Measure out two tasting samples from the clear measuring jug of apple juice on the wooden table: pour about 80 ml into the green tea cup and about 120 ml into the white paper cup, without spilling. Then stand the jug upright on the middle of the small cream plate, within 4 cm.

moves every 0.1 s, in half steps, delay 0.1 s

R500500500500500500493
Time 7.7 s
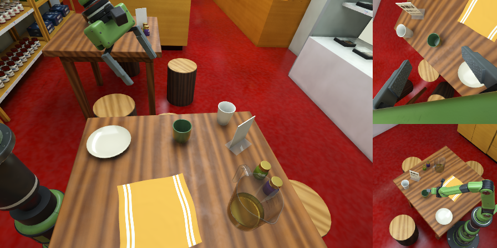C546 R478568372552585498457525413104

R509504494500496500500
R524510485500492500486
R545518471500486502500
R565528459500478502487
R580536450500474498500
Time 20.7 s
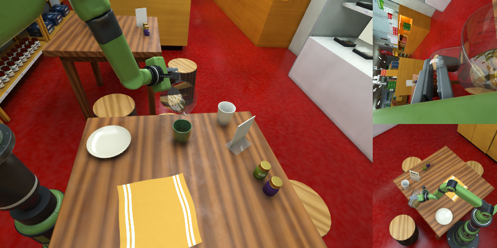C546 R504595421554532578532577446010

R582492558489484494500
R589492562491486496500
R592490566495488497500
R586490565497492496500
R579492562
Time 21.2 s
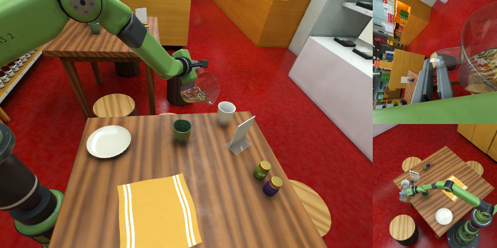C546 R525594436546535582542573445010

R572494556
R566498544505504503500
R554500528512508508500
R536502509514506510500
R518498499514504508500
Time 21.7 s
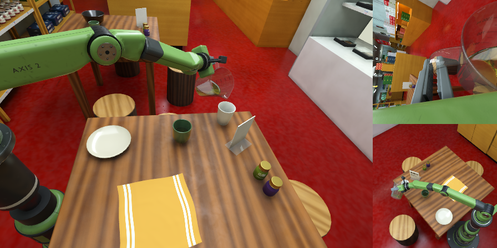C546 R541593446546533582539576447010

hold
R502498498
hold
hold
hold
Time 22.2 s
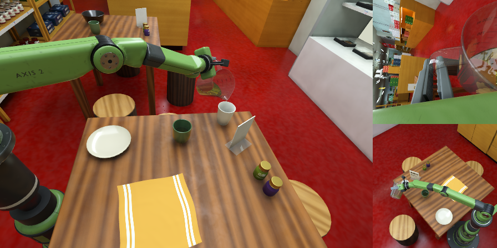C546 R542593446546531583537579451010

hold
R503492495505500503500
R506486489512500508500
R511478482518500511500
R512474479521500512500
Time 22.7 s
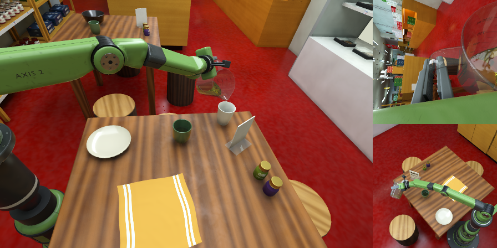C546 R543592444545528585534583455010

R514472477521500512500
R516474477521500512500
R512480479516500509500
R511486484514500508500
R506490491
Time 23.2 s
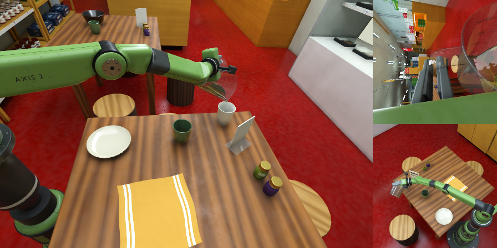C546 R546586439543518588525592469010

R503494495505500503500
hold
R502496498502500502500
hold
hold
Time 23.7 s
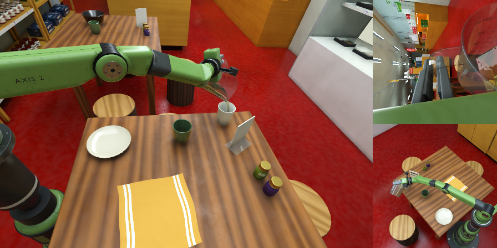C546 R547585438543516589523593472010

hold
hold
R502496500502500500500
R502496498504500501500
R503494495
